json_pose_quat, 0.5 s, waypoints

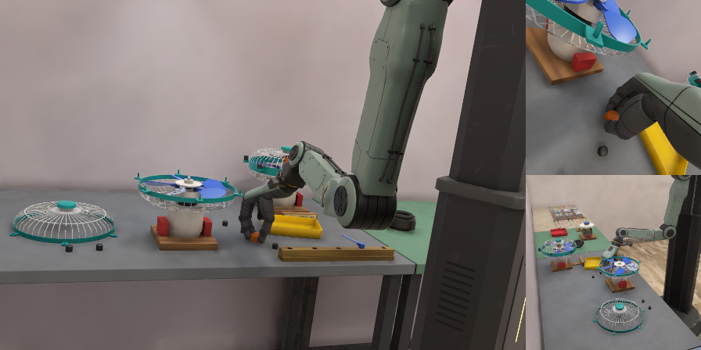R 534 -222 20, 0 -1 -100, 100 -8 0, 19, tips 19 36 148, 31 72 149, 8 76 150, -14 52 68. Base. Camera -369 885 466, 62 -76 -20, -75 -65 12
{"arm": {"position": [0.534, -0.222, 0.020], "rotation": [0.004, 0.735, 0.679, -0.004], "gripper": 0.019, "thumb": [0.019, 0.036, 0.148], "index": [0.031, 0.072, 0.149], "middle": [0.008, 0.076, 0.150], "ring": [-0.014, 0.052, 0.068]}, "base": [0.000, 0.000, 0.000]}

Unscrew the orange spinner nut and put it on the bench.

{"arm": {"position": [0.534, -0.222, 0.021], "rotation": [0.004, 0.734, 0.679, -0.004], "gripper": 0.025, "thumb": [0.019, 0.032, 0.149], "index": [0.031, 0.077, 0.150], "middle": [0.008, 0.080, 0.150]}}
